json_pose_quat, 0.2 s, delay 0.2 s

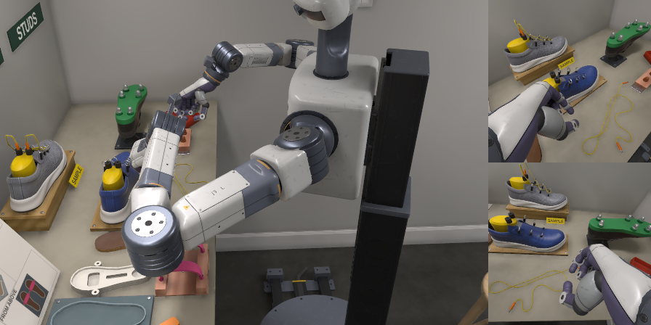R 469 -152 153, -9 47 -88, 99 0 -11, 8, tips 18 30 106, 18 63 108, 6 43 74, -10 41 66, -22 39 60. L 468 86 153, -9 -47 -88, -99 0 10, 4, tips 15 -33 124, 16 -60 125, 6 -44 74, -10 -40 66, -22 -39 60. Base. Camera -64 1077 870, 24 -80 -54, -96 -28 -1
{"right": {"position": [0.469, -0.152, 0.153], "rotation": [0.208, -0.695, -0.675, -0.135], "gripper": 0.008, "thumb": [0.018, 0.030, 0.106], "index": [0.018, 0.063, 0.108], "middle": [0.006, 0.043, 0.074], "ring": [-0.010, 0.041, 0.066], "little": [-0.022, 0.039, 0.060]}, "left": {"position": [0.468, 0.086, 0.153], "rotation": [0.207, 0.694, -0.676, 0.136], "gripper": 0.004, "thumb": [0.015, -0.033, 0.124], "index": [0.016, -0.060, 0.125], "middle": [0.006, -0.044, 0.074], "ring": [-0.010, -0.040, 0.066], "little": [-0.022, -0.039, 0.060]}, "base": [0.000, 0.000, 0.000]}

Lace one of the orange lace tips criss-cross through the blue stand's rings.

{"right": {"rotation": [0.207, -0.695, -0.675, -0.136], "middle": [0.006, 0.043, 0.075], "ring": [-0.010, 0.040, 0.067], "little": [-0.021, 0.039, 0.060]}, "left": {"thumb": [0.015, -0.034, 0.125], "index": [0.016, -0.060, 0.126], "little": [-0.021, -0.039, 0.060]}, "base": [0.024, -0.073, 0.170]}
